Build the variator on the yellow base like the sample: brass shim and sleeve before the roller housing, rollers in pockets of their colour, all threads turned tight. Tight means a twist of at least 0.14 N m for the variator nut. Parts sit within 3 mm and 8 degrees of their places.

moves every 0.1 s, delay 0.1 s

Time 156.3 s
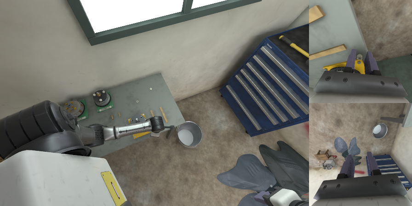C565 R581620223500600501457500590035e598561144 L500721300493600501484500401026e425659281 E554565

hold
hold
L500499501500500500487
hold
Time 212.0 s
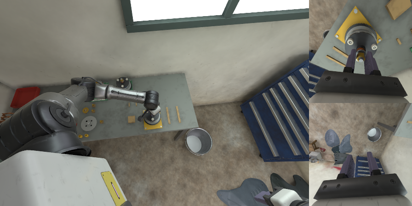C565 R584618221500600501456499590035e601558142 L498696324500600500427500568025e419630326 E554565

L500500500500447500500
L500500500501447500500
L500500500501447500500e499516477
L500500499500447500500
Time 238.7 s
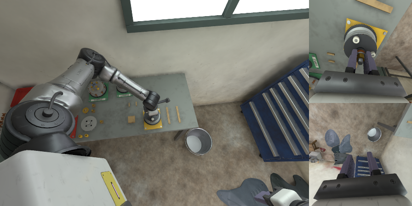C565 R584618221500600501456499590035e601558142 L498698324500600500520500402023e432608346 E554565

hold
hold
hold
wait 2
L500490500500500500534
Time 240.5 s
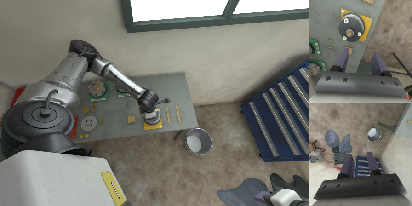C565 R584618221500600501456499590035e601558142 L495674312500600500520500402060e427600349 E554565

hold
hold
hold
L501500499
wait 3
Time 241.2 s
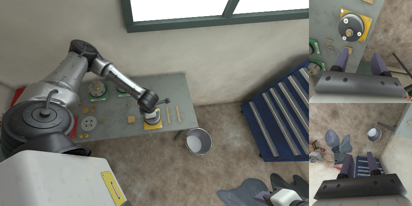C565 R584618221500600501456499590035e601558142 L495674312500600500520500402060e427600349 E554565

hold
hold
hold
hold
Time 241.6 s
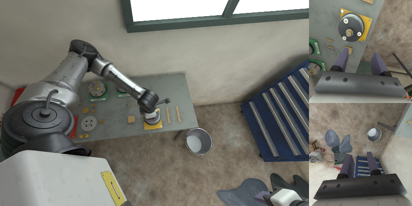C565 R584618221500600501456499590035e601558142 L495674312500600500520500402060e427600349 E554565

hold
hold
hold
hold
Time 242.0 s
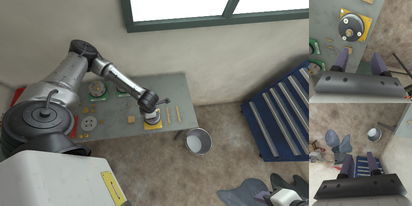C565 R584618221500600501456499590035e601558142 L495674312500600500520500402060e427600349 E554565

done
